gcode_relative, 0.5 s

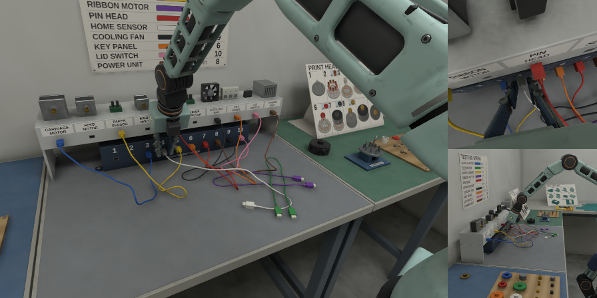R 736 -73 856, 42 -10 -90, -22 -98 0, 25. Base. Camera 87 258 1263, 66 -58 -49, -63 -77 6

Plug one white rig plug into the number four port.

G91 G1 X1.9 Y0.2 Z-0.1 A0.0 B-0.5 C0.0 S25.8
